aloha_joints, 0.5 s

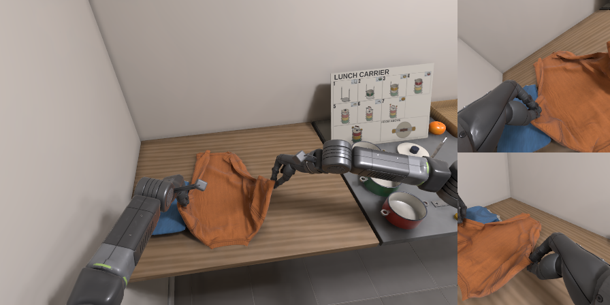R joints 87 28 -79 90 60 -56 72, 600 5 118, -3 47 -88, 100 6 0, 0, tips 14 39 125, 22 47 125, 7 48 126, -10 43 56, -22 42 51. L joints 114 50 -117 81 95 -40 23, 635 287 110, 1 -13 -99, -98 18 -3, 0, tips 14 -41 125, 22 -45 124, 7 -53 126, -10 -43 56, -22 -42 51. Torso joints 221. Base. Camera 137 284 764, 69 -20 -69, -32 -95 -4
[1.986, 0.876, -2.039, 1.419, 1.664, -0.695, 0.404, 0.00, 0.014, -0.041, 0.125, 0.022, -0.045, 0.124, 0.007, -0.053, 0.126, -0.010, -0.043, 0.056, -0.022, -0.042, 0.051, 1.517, 0.491, -1.371, 1.578, 1.051, -0.984, 1.260, 0.00, 0.014, 0.039, 0.125, 0.022, 0.047, 0.125, 0.007, 0.048, 0.126, -0.010, 0.043, 0.056, -0.022, 0.042, 0.051, 0.221, 0.000, 0.000, 0.000]

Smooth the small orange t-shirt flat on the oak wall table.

[2.000, 0.869, -2.066, 1.428, 1.649, -0.682, 0.421, 0.00, 0.017, -0.064, 0.116, 0.021, -0.039, 0.122, 0.005, -0.042, 0.121, -0.010, -0.043, 0.056, -0.021, -0.041, 0.051, 1.517, 0.491, -1.371, 1.578, 1.052, -0.984, 1.259, 0.00, 0.018, 0.064, 0.115, 0.020, 0.037, 0.120, 0.005, 0.037, 0.120, -0.010, 0.043, 0.056, -0.022, 0.042, 0.051, 0.221, 0.000, 0.000, 0.000]
